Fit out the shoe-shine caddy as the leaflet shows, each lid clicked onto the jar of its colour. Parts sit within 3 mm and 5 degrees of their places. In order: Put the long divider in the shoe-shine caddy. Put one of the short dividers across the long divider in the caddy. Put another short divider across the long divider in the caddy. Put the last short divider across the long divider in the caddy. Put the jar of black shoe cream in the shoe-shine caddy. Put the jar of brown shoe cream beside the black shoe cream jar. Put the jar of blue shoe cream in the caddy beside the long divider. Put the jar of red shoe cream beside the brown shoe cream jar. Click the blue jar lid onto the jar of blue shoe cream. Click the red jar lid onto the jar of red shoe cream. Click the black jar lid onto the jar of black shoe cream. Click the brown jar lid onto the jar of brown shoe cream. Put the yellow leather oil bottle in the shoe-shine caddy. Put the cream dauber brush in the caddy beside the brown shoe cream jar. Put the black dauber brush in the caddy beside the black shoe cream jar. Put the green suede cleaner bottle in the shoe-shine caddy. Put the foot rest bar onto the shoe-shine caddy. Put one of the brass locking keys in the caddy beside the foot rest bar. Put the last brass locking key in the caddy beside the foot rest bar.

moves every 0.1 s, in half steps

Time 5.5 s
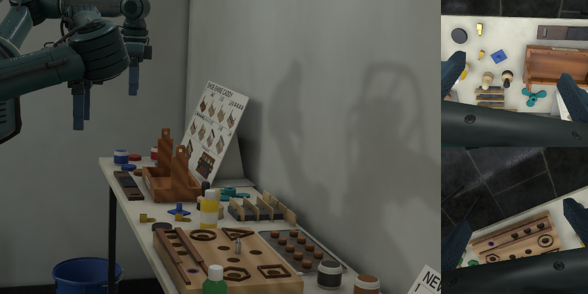C512 R433565620500600500491500600110e455520549 L448558711501600500491500600110e375508727

hold
R500506500 L500506500
R500520500e500518500 L500520500e500518500
R500536500e500536500 L500536500e500536500
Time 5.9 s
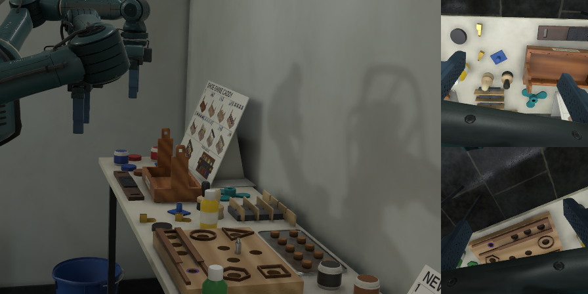C512 R433569620500600500491500600110e455521549 L448561711501600500491500600110e375509728

R500546500e500546500 L500546500e500546500
R500546500e500546500 L500546500e500546500
R500540500e500542500 L500540500e500544500
R500526500e500530500 L500526500e499530498
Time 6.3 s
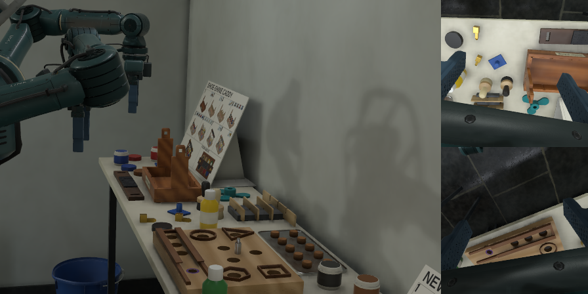C512 R433578620500600500491500600110e455531549 L448570711501600500491500600110e375519728

hold
R500500500
hold
hold
hold
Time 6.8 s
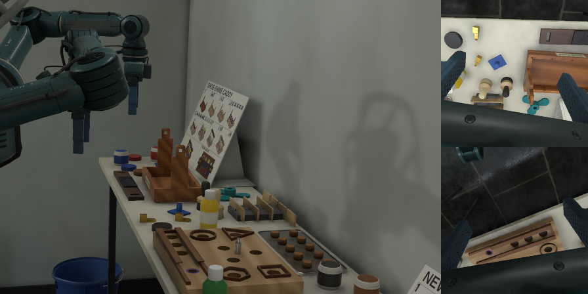C512 R433578620500600500491500600110e455532549 L448571711501600500491500600110e375520727

L500500500 B505498502
B514494506
B525490510
B535486514
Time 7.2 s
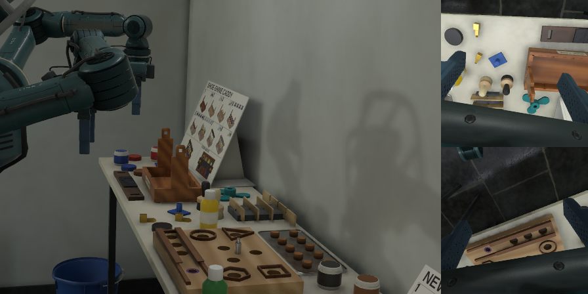C512 R438578620500600500489500599110e461532549 L451570711501600500490500599110e378520726

B544482517
B552479521
B558477523
B562475525
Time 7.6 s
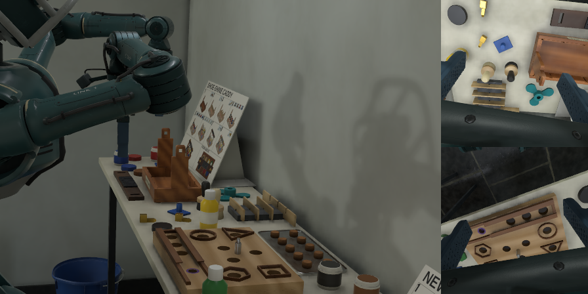C512 R458578618500600500483500599110e486532548 L467570710501600500484500599110e393520720

B563475525
B563475525
B561476524
B557477523
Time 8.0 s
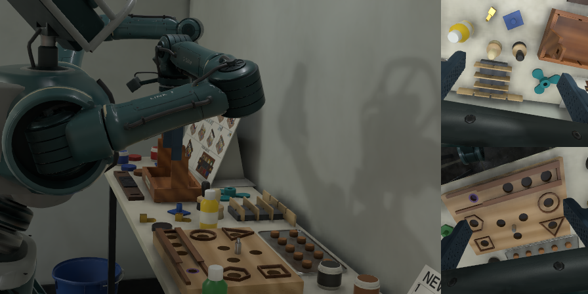C512 R485578617500600500476500597110e517532550 L486571709501600500477500597110e411520715

B550480521
B542483517
B533486513
B524490510
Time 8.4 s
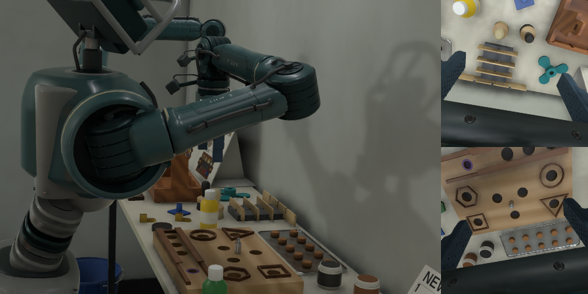C512 R503578618500600500471500596110e539532552 L500571710501600500472500596110e425520711

B513495506
hold
hold
hold
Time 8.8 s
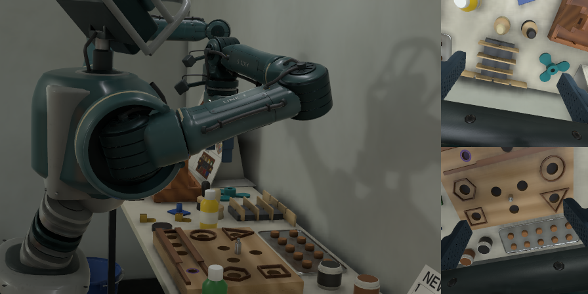C512 R506578618500600500470500595110e542532553 L502571711501600500471500596110e427520711

hold
hold
hold
hold
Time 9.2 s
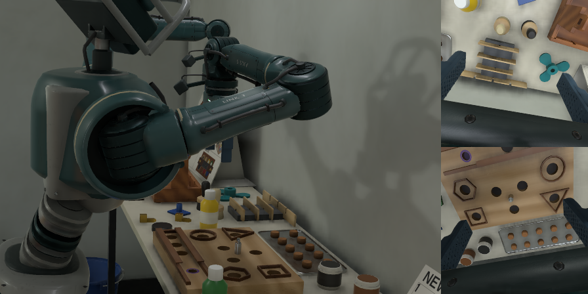C512 R506578618500600500470500595110e542532553 L502571710501600500471500596110e427520711

L511512501503512500460
L527526504506526501460
L546544506510544502460
L559558509513558503460
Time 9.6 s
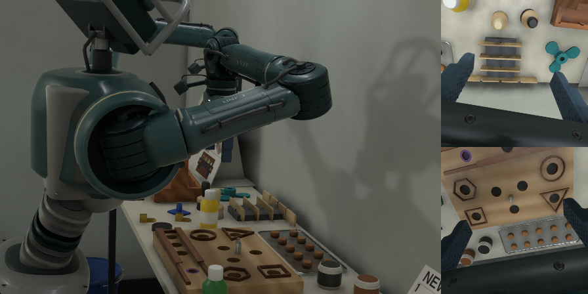C512 R506578618500600500470500595110e542532553 L509577711500600505494495600087e432519711

L567566509516566500460
L570566510515566496460
L570564507513566494460
L572564509513568494463
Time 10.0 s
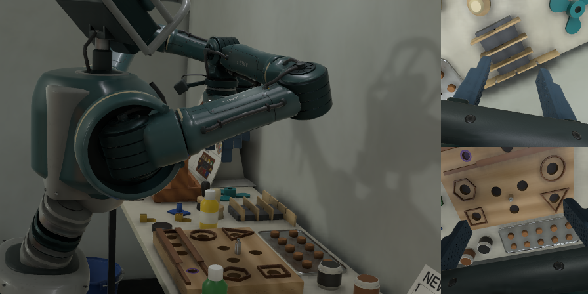C512 R506578618500600500470500595110e542532553 L523591713506599514540485590051e446520711

L572566509514568491500
L573566507512568490500
L573566504511566488500
L573568504510566487500
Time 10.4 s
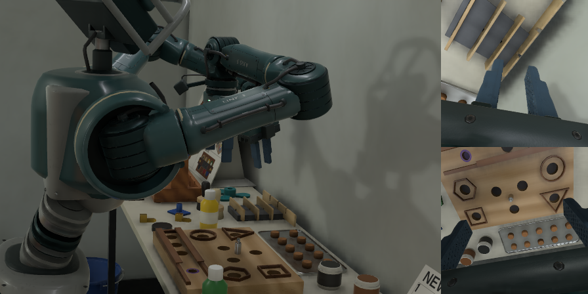C512 R506578618500600500470500595110e542532553 L539605714520597516576474560028e457525711

L571574504507564486500
L561574505505558488500
L541566503504540489500
L523550499502520493500
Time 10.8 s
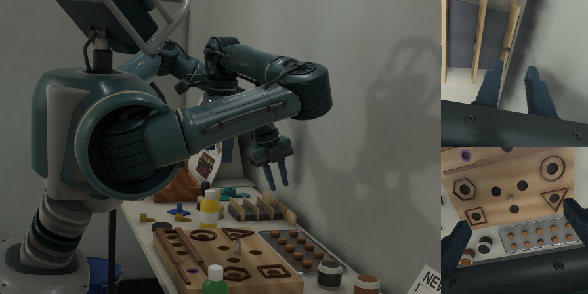C512 R506578618500600500470500595110e542532553 L550620715532594510590467529028e464534712

L510526500500508497500
L504508502
hold
hold
L499500498
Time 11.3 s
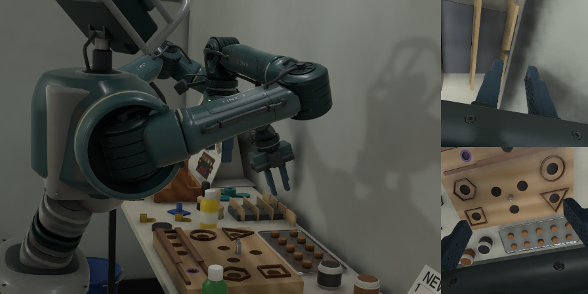C512 R506578618500600500470500595110e542532553 L550622715532594510590466527028e466536712

L499504496
L501506494
L502508493
L501510492
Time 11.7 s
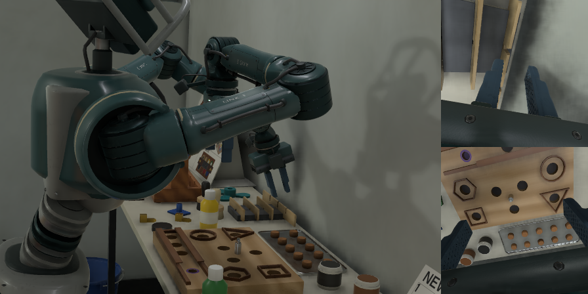C512 R506578618500600500470500595110e542532553 L551623714533594510590466527028e466536712

L501510492
L501510492
L501510494
L500510497
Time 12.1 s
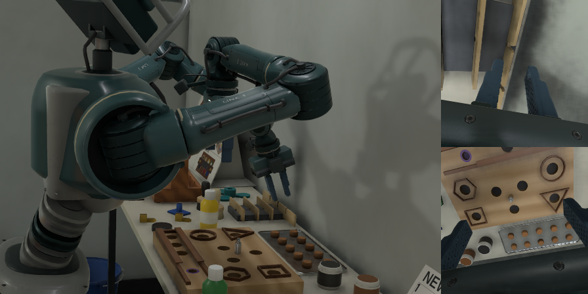C512 R506578618500600500470500595110e542532553 L551625712532594510590466527028e468537712

L500510500502500499500
L500512500
L499512498
L500512497500500500487
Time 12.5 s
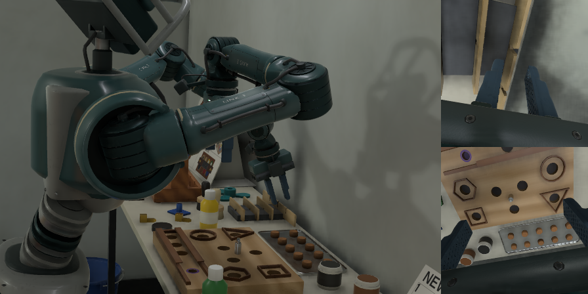C512 R506578618500600500470500595110e542532553 L551627712533594511590465527028e469537711

L500512497
L500512500498500501500
L498512501
L497512500500500503500
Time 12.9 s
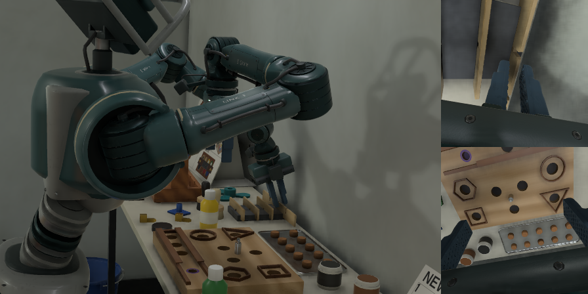C512 R506578618500600500470500595110e542532553 L551630712532594510590466528015e469538711

L497512500500500503500
L493508498498500510500
L487506497494500518500e520496489
L483504496492500522500e527490483
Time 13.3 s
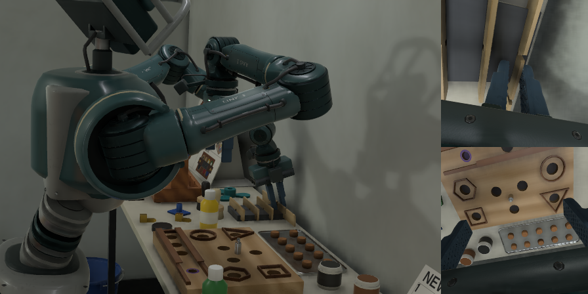C512 R506578618500600500470500595110e542532553 L550631712528596509592471528015e472539710

L481506495493500524500e530490480
L481506495493500524500e532492479
L486504496495500519500e526494481
L492502496496500511500e515498490
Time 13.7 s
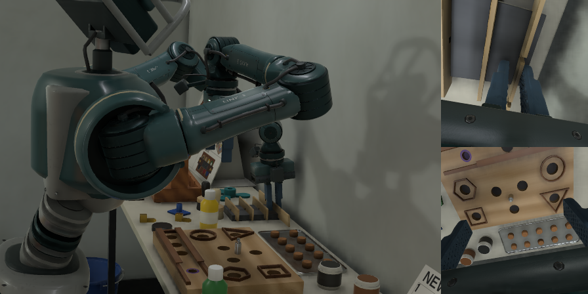C512 R506578618500600500470500595110e542532553 L546632711512599504595488529015e478537706

Le505498496
hold
L500500500500500500486
hold
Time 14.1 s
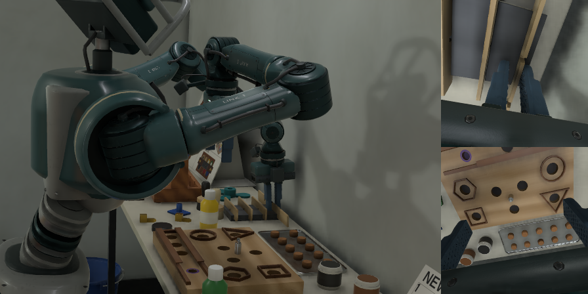C512 R506578618500600500470500595110e542532553 L546633710509600502595491529011e478537706

hold
hold
hold
hold
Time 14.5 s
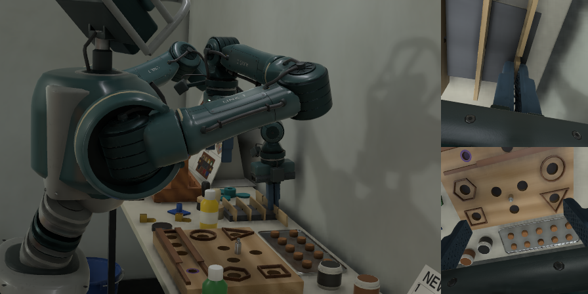C512 R506578618500600500470500595110e542532553 L546633710509600502595491529004e478537706

hold
hold
L498484501500498500500
L495464504
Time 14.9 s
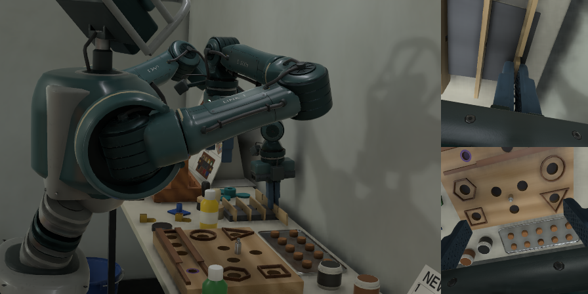C512 R506578618500600500470500595110e542532553 L545630710509600502595491529004e478536706

L477448516500496500500
L456442531501494502500
L436448545500492503500
L424456552498490504500
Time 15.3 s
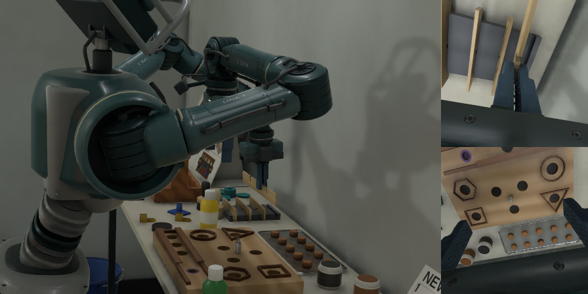C512 R506578618500600500470500595110e542532553 L535619718508600503594492534004e467530709

L416466556498490504500
L415470560498490504500
L411476562498490504500
L410480564500488503500
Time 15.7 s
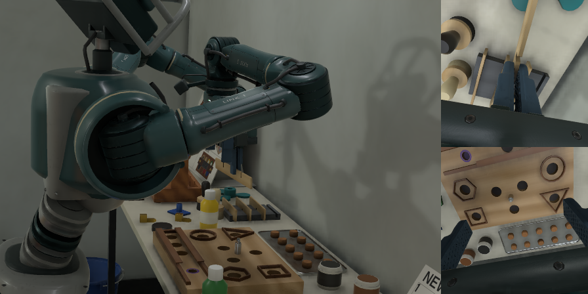C512 R506578618500600500470500595110e542533553 L519614729506600502592494540004e448530715

L409488562501488504500
L409492562499488506500e421526511
L407500563499490506500e424534508
L408504565498488504500e424546505
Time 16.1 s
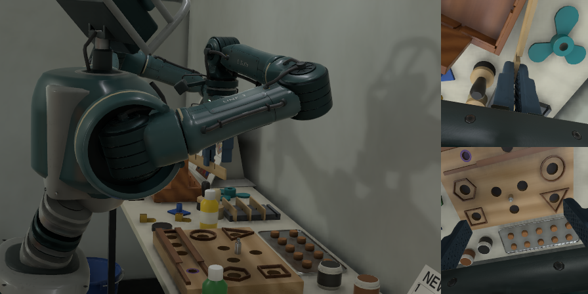C512 R506578618500600500470500595110e542532553 L500612741503600502588496547004e430536718

L411510562498488504500e432550502
L415516560498490504500e448530496
L416520556501490504500e465498492
L422520553501490504500e477482491
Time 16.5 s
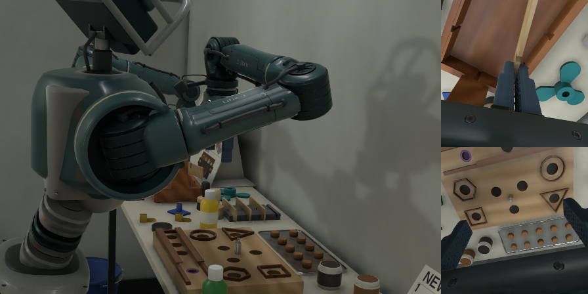C512 R506578618500600500470500595110e542533553 L480616755501600501584499555004e418542717

L444520538
L468522521500496503500
L489514509
L497504503
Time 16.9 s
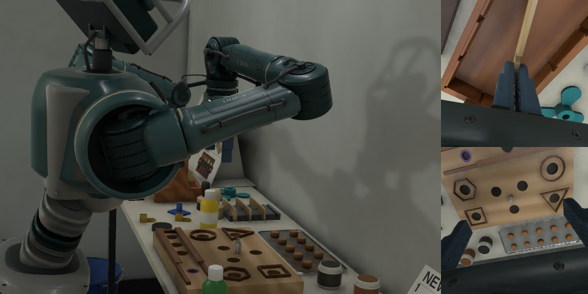C512 R506578618500600500470500595110e542532553 L474620759500600500582500557004e417541717

hold
hold
L501500502502502499500
L500502500502512499500
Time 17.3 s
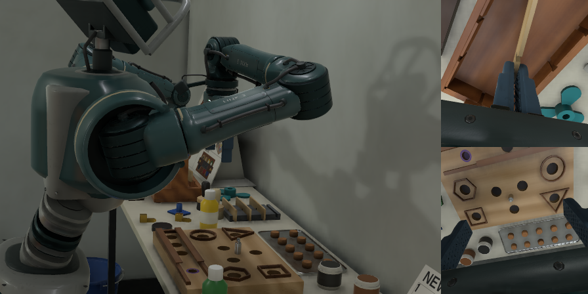C512 R506578618500600500470500595110e542532553 L474620759500600501582500557004e417541717

L499504498499522498500
L499506498499530498500
L497508500500534500500
L499508498500534500500
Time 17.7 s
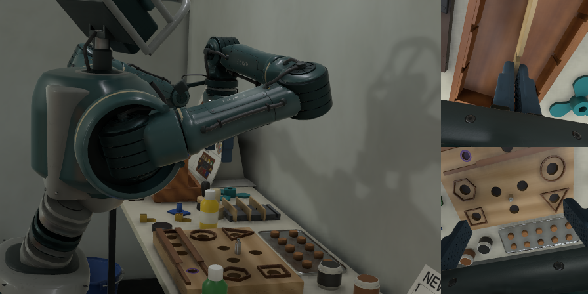C512 R506578618500600500470500595110e542532553 L474621759501600501593499536004e416541717

L499510498499530498500
L499510498499520498500
L500510500500510500500
L500510500
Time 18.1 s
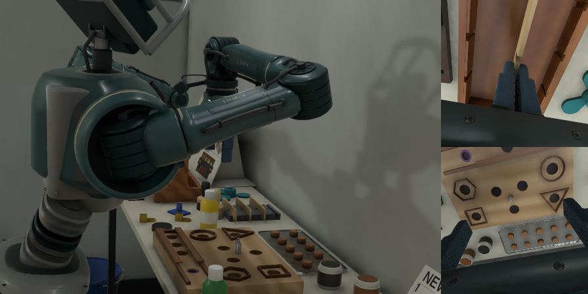C512 R506578618500600500470500595110e542532553 L474623759501600500597499524004e416542717

L500512500
L500512500
L500510500
L500510500
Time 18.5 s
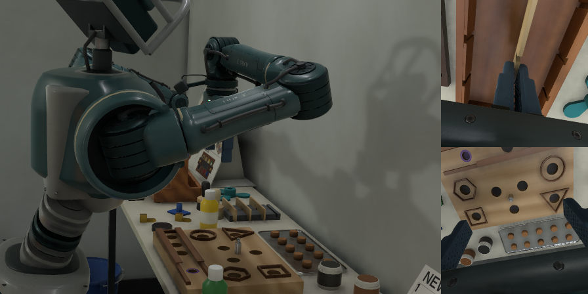C512 R506578618500600500470500595110e542532553 L474625759501600500597499524004e416544717

L500512500
L500512500
L500510500
L500510500
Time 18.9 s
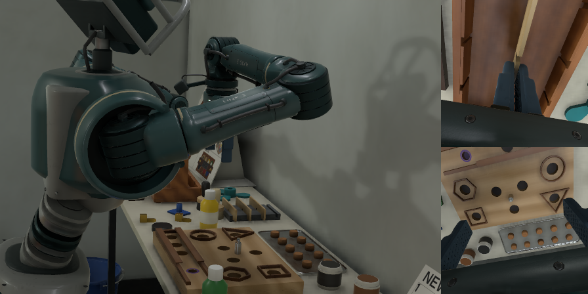C512 R506578618500600500470500595110e542532553 L474628759501600500597499524004e416545717

L500512500
L500512500
L502510499
L502510499
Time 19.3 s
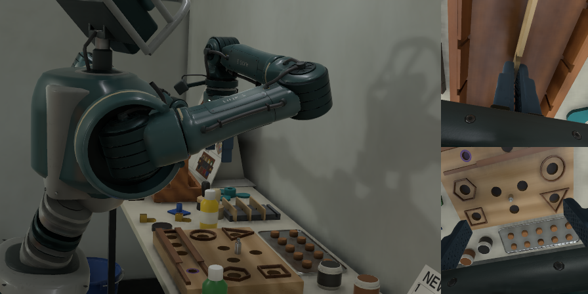C512 R506578618500600500470500595110e542532553 L474630759501600500597499524004e417547718

L500510500
L500510500
L500508500
hold
hold
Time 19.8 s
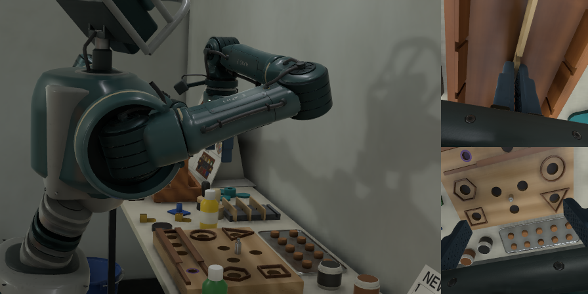C512 R506578618500600500470500595110e542532553 L474631759501600500597499524004e417548718

L502504499500500500513
hold
hold
hold
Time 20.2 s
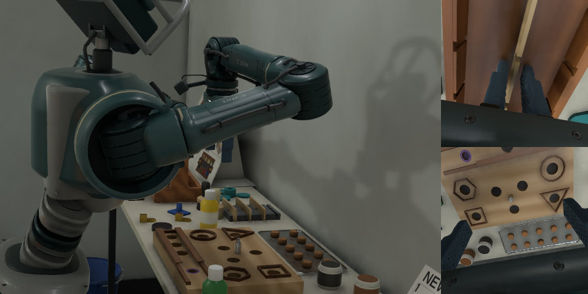C512 R506578618500600500470500595110e542532553 L474632759501600500597499524017e417548718

L498498501
L500484503
L503468500502500499510
L517456489
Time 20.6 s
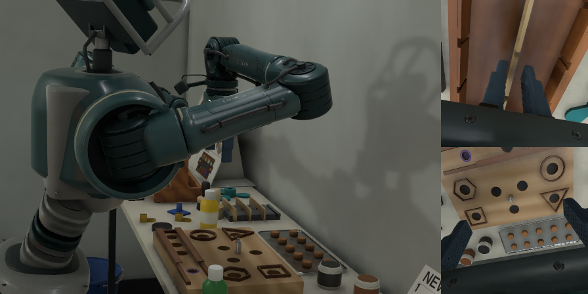C512 R506578618500600500470500595110e542532553 L474629759502600501597498524018e417546718

L535454476
L558454463e509518505
L570456450497498500500e510562510
L572462449e518628509
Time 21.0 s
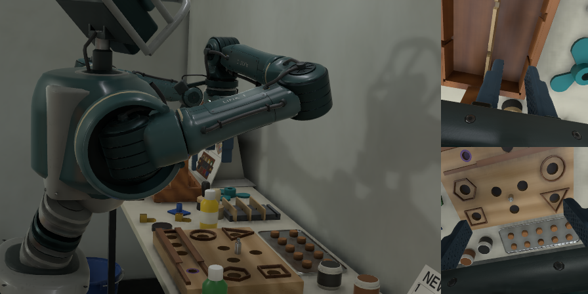C512 R506578618500600500470500595110e542532553 L486618750502600500597498525027e418550718

L568468454500498500500e539650504
L568476454498496501500e563622498
L582478446e583580497
L590486439501498502500e588546497
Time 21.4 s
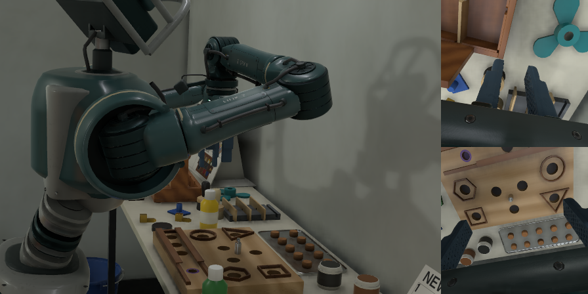C512 R506578618500600500470500595110e542532553 L502612740501600500596499527027e429575719

L593496437e586524497
L591508438500498500500e583514494
L590520439e579512489
L587530442500498500500
